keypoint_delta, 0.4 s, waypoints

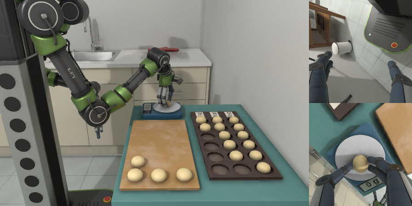R 49 441 1101, 0 100 0, -52 0 -86, 32, tips 0 -25 145, 12 23 146, -12 23 146. L -308 638 1163, 20 76 -62, -24 65 72, 126, tips 0 75 145, 12 -74 147, -12 -74 147. Base. Camera 1351, -1 38 93, 100 2 0

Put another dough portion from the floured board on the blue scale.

R500500500506499510494499489t500493500i500507500m500507500 L500500500500500500500500500 B500500500
